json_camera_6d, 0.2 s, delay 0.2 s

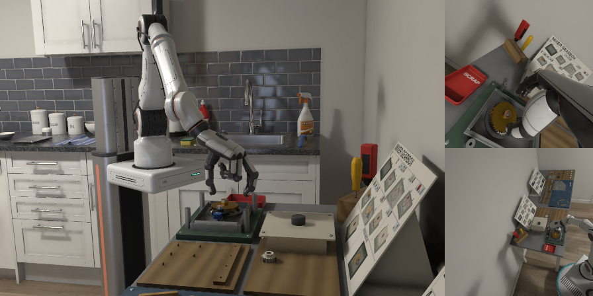R 22 126 1385, 4 99 16, 98 0 -21, 85, tips 22 14 177, 33 120 178, 9 121 178, -14 57 94, -30 56 84. Base. Camera 471, -2 -98 -17
{"arm": {"position": [0.022, 0.126, 1.385], "rotation": [0.209, -0.160, 0.965, 0.977, -0.002, -0.212], "gripper": 0.085, "thumb": [0.022, 0.014, 0.177], "index": [0.033, 0.120, 0.178], "middle": [0.009, 0.121, 0.178], "ring": [-0.014, 0.057, 0.094], "little": [-0.030, 0.056, 0.084]}, "base": [0.000, 0.000, 0.000]}

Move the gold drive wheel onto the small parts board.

{"arm": {"position": [0.006, 0.126, 1.398], "rotation": [0.206, -0.170, 0.964, 0.978, 0.011, -0.207], "gripper": 0.088, "thumb": [0.022, 0.012, 0.176], "index": [0.033, 0.121, 0.178], "middle": [0.009, 0.121, 0.178], "ring": [-0.014, 0.057, 0.094], "little": [-0.030, 0.056, 0.084]}, "base": [0.000, 0.000, 0.000]}
